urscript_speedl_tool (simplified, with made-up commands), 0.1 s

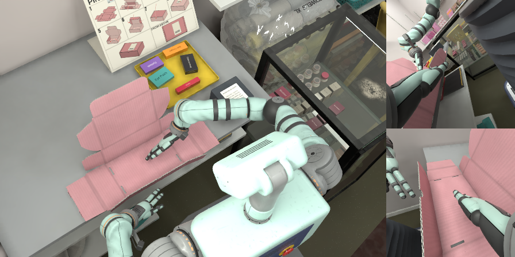R 24 1452 672, 25 76 -60, -91 39 11, 24, tips 46 88 62, 22 121 81, 5 127 87. L -52 1472 486, 9 99 12, -53 15 -84, 25, tips 46 -87 63, 23 -121 81, 4 -129 86. Base. Camera 2340, 6 87 48, 100 -7 0

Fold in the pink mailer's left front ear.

right: speedl(in_tool([0.000, 0.000, 0.000, 0.00, 0.00, 0.00]), a=5)
right: rq_move(227)
right: set_thumb([0.000, 0.000, 0.000])
right: set_index([0.000, 0.000, 0.000])
right: set_middle([0.000, 0.000, 0.000])
left: speedl(in_tool([-0.025, 0.102, -0.051, -0.26, 0.24, 0.05]), a=5)
left: rq_move(177)
left: set_thumb([0.000, 0.000, 0.000])
left: set_index([0.000, 0.000, 0.000])
left: set_middle([0.000, 0.000, 0.000])
set_base([0.000, 0.000, 0.00])
